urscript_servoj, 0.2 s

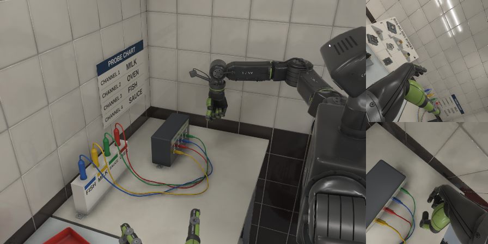R joints 99 70 -100 86 -90 88 -73, 474 -430 133, 3 56 -83, 0 -83 -56, 14, tips 17 26 107, 17 68 108, 6 43 74, -10 41 63, -22 40 58. L joints -9 33 68 137 96 -68 83, 325 366 378, 56 -82 13, -83 -55 11, 96, tips 15 12 123, 21 -106 124, 4 -106 125, -13 -107 122, -28 -104 102. Torso joints 435. Base. Camera 147 741 797, 31 -82 -48, -94 -35 1
servoj([1.7197, 1.2234, -1.7395, 1.4966, -1.5726, 1.5382, -1.2809]) # right
rq_move(217) # right
set_thumb([0.017, 0.026, 0.107]) # right
set_index([0.017, 0.068, 0.108]) # right
set_middle([0.006, 0.043, 0.074]) # right
set_ring([-0.010, 0.041, 0.063]) # right
set_little([-0.022, 0.040, 0.058]) # right
servoj([-0.1603, 0.5715, 1.1947, 2.3930, 1.6679, -1.1905, 1.4552]) # left
rq_move(0) # left
set_thumb([0.015, 0.012, 0.123]) # left
set_index([0.021, -0.106, 0.124]) # left
set_middle([0.004, -0.106, 0.125]) # left
set_ring([-0.013, -0.107, 0.122]) # left
set_little([-0.028, -0.104, 0.102]) # left
set_torso([0.435])
set_base([0.000, 0.000, 0.0000])

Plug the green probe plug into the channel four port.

servoj([1.7338, 1.2465, -1.7323, 1.5382, -1.5638, 1.5829, -1.2767]) # right
rq_move(218) # right
set_thumb([0.017, 0.027, 0.107]) # right
set_ring([-0.010, 0.041, 0.065]) # right
set_base([0.000, 0.000, 0.0006])
